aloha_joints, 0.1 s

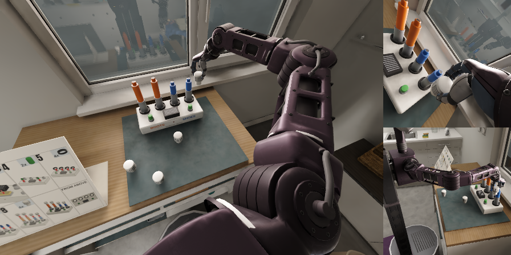R joints 113 69 -113 77 97 -52 0, 573 -431 245, 0 0 -100, 99 11 0, 33, tips 13 15 104, 20 61 105, 5 60 105, -8 34 49, -18 34 43. Torso joints 659. Base. Head -37 51. Camera 132 -58 593, 49 -37 -79, -60 -80 0
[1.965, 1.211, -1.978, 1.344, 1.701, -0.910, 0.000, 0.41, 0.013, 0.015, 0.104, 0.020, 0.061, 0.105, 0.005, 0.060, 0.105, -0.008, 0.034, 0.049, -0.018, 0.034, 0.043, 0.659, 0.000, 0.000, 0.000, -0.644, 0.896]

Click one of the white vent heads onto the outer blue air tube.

[1.967, 1.052, -1.975, 1.172, 1.747, -0.930, 0.015, 0.22, 0.015, 0.041, 0.096, 0.018, 0.047, 0.102, 0.004, 0.047, 0.100, -0.008, 0.034, 0.048, -0.018, 0.034, 0.044, 0.658, 0.000, 0.000, 0.000, -0.643, 0.896]
